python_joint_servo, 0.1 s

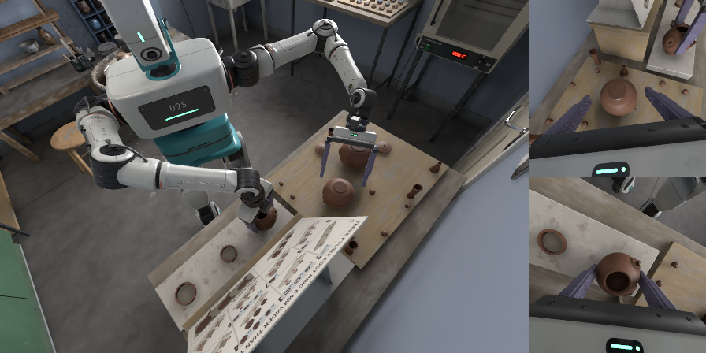R joints 103 -12 -116 68 -62 66 -146, 436 122 76, -5 7 -100, -60 80 9, 93. L joints 80 100 -90 108 -64 48 -45, 437 422 128, 49 -42 -77, -65 -76 0, 128. Torso joints 368. Base. Camera 766 70 836, -53 13 -84, 37 93 -9
right.servo_j([1.800, -0.201, -2.024, 1.188, -1.076, 1.159, -2.555])
right.gripper.move(0.093)
left.servo_j([1.395, 1.750, -1.569, 1.884, -1.108, 0.844, -0.794])
left.gripper.move(0.128)
torso.move(0.368)
base.move(0.000, 0.000, 0.000)

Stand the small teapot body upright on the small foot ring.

right.servo_j([1.814, -0.240, -2.040, 1.178, -1.091, 1.175, -2.524])
right.gripper.move(0.083)
